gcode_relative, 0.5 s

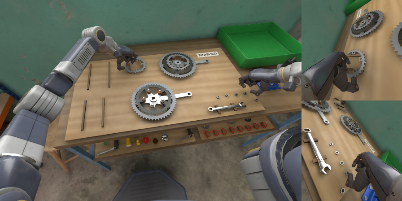R 429 -510 34, 0 1 -100, 86 51 0, 13, tips 18 27 107, 17 67 108, 6 43 74, -10 40 66, -21 39 60. L 671 23 31, 0 0 -100, -57 82 0, 29, tips 16 -16 107, 16 -77 107, 6 -44 74, -9 -40 66, -21 -39 59. Base. Camera 104 -13 536, 55 -8 -83, -15 -99 0

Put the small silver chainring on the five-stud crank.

T1 G91 G1 X-0.1 Y0.0 Z-3.6 A0.0 B0.0 C0.0 S12.9
T2 G91 G1 X0.0 Y0.0 Z0.0 A0.0 B0.0 C0.0 S28.8
